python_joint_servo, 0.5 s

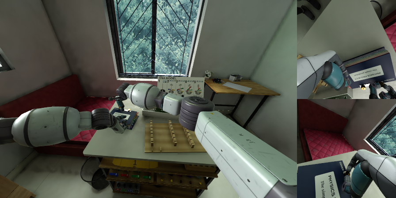R joints 110 2 -88 58 61 -54 33, 914 232 52, 0 0 -100, 86 50 -1, 3, tips 24 42 132, 27 76 134, 9 54 88. L joints 112 57 -99 119 -134 47 73, 764 167 76, 94 -25 -25, 30 19 94, 0, tips 22 -43 153, 24 -72 154, 9 -54 93. Torso joints 380. Base. Head 0 32. Camera 241 -1 572, 85 0 -53, 0 -100 0
right.servo_j([1.925, 0.028, -1.532, 1.007, 1.060, -0.937, 0.575])
right.gripper.move(0.003)
right.move_thumb(0.024, 0.042, 0.132)
right.move_index(0.027, 0.076, 0.134)
right.move_middle(0.009, 0.054, 0.088)
left.servo_j([1.952, 0.994, -1.735, 2.077, -2.332, 0.823, 1.272])
left.gripper.move(0.000)
left.move_thumb(0.022, -0.043, 0.153)
left.move_index(0.024, -0.072, 0.154)
left.move_middle(0.009, -0.054, 0.093)
torso.move(0.380)
base.move(0.000, 0.000, 0.000)
head.move(-0.002, 0.559)

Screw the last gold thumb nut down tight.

right.servo_j([1.911, -0.158, -1.513, 0.868, 0.717, -1.433, 1.484])
right.gripper.move(0.000)
right.move_thumb(0.026, 0.056, 0.126)
right.move_index(0.029, 0.062, 0.128)
right.move_middle(0.009, 0.054, 0.081)
left.servo_j([1.942, 0.993, -1.738, 2.072, -2.346, 0.817, 1.278])
left.gripper.move(0.008)
left.move_index(0.022, -0.088, 0.157)
left.move_middle(0.008, -0.054, 0.093)
head.move(-0.002, 0.562)
